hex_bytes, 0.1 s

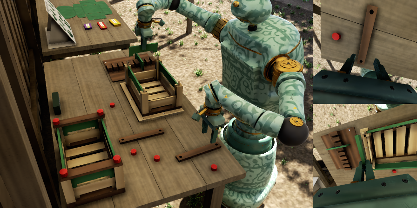R -66 645 1394, -7 98 18, 36 19 -91, 7. L 211 803 895, 0 100 0, -40 0 92, 54. Base. Camera 869, 0 59 81, 100 0 0

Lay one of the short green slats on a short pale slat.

7F881C835800800800FFF80080080080080080081A800800800
